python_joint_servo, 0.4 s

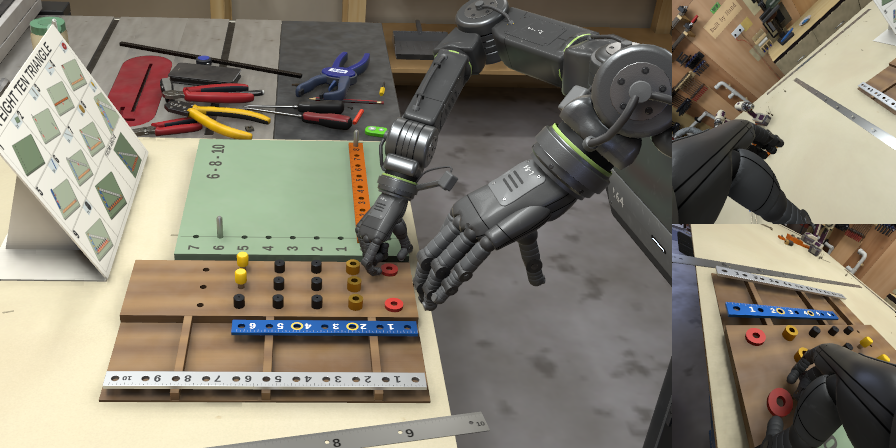R joints 83 74 -108 126 69 -38 30, 403 -205 25, -19 13 -97, 84 54 -9, 25, tips 13 13 91, 13 65 91, 5 36 63, -9 33 55, -18 33 50. L joints 162 63 -132 106 102 -77 36, 471 319 393, 0 0 -100, -100 0 0, 81, tips 13 10 103, 18 -89 104, 3 -90 105, -11 -90 102, -24 -88 86. Torso joints 768. Base. Camera 710 879 829, -16 -82 -54, -98 17 3
right.servo_j([1.445, 1.291, -1.886, 2.195, 1.197, -0.656, 0.516])
right.gripper.move(0.025)
right.move_thumb(0.013, 0.013, 0.091)
right.move_index(0.013, 0.065, 0.091)
right.move_middle(0.005, 0.036, 0.063)
right.move_ring(-0.009, 0.033, 0.055)
right.move_little(-0.018, 0.033, 0.050)
left.servo_j([2.827, 1.108, -2.303, 1.854, 1.778, -1.337, 0.626])
left.gripper.move(0.081)
left.move_thumb(0.013, 0.010, 0.103)
left.move_index(0.018, -0.089, 0.104)
left.move_middle(0.003, -0.090, 0.105)
left.move_ring(-0.011, -0.090, 0.102)
left.move_little(-0.024, -0.088, 0.086)
torso.move(0.768)
base.move(0.000, 0.000, 0.000)

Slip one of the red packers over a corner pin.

right.servo_j([1.420, 1.282, -1.893, 2.179, 1.169, -0.632, 0.523])
right.gripper.move(0.017)
right.move_thumb(0.014, 0.018, 0.091)
right.move_index(0.014, 0.058, 0.092)
right.move_middle(0.005, 0.037, 0.063)
right.move_little(-0.017, 0.033, 0.050)
